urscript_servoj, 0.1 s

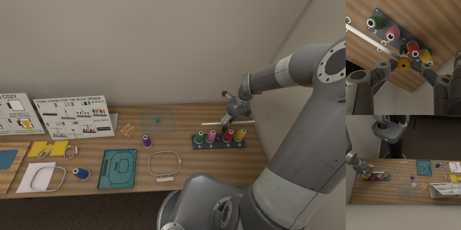R joints 0 26 13 118 -20 42 37, 519 92 271, 0 0 -100, 88 -48 0, 25, tips 0 -25 175, 30 109 170, 0 24 177, -30 104 173. Torso joints 905. Base. Head 26 57. Camera 3 188 981, 49 23 -84, 44 -90 0
servoj([-0.0079, 0.4614, 0.2194, 2.0592, -0.3535, 0.7408, 0.6474])
rq_move(213)
set_thumb([0.000, -0.025, 0.175])
set_index([0.030, 0.109, 0.170])
set_middle([0.000, 0.024, 0.177])
set_ring([-0.030, 0.104, 0.173])
set_torso([0.905])
set_base([0.000, 0.000, 0.0000])
set_head([0.4504, 0.9997])

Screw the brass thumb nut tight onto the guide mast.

servoj([0.0488, 0.4669, 0.2836, 2.0610, -0.4046, 0.7455, 0.3991])
rq_move(203)
set_thumb([0.000, -0.029, 0.175])
set_middle([0.000, 0.027, 0.177])
set_ring([-0.030, 0.105, 0.172])
set_base([0.000, 0.000, 0.0003])
